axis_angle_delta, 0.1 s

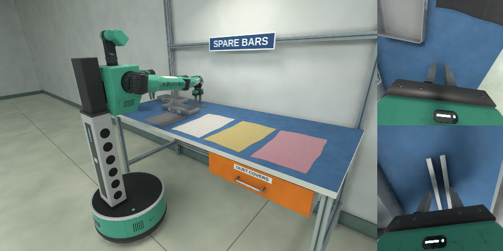R 805 -70 836, 0 0 -100, 100 1 0, 46. L 462 170 921, -2 0 -100, -100 0 2, 20. Base. Camera -617 -1319 1332, 67 65 -36, 68 -73 -5

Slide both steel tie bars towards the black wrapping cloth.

right position: 0.3 0.0 -0.1; rotation: -0.33 -0.94 0.11 0.3; gripper: 5.5
left position: 0.0 0.0 0.0
base: 0.0 0.0 0.0
